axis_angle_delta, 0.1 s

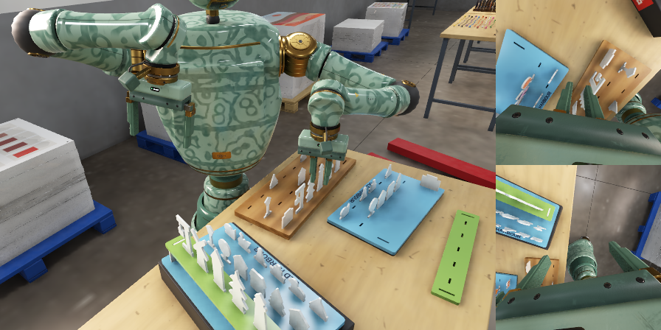R 438 -105 312, 2 -16 -99, -28 -95 15, 110. L 374 259 143, 0 0 -100, -40 -92 0, 22. Base. Camera 1098 66 627, -86 1 -52, 3 100 -3

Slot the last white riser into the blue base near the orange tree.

right position: 0.0 0.0 0.0; rotation: 0.88 0.47 -0.07 0.1
left position: 1.5 -4.8 -1.2; rotation: -0.02 -0.06 -1.00 7.5
base: 0.0 0.0 0.0
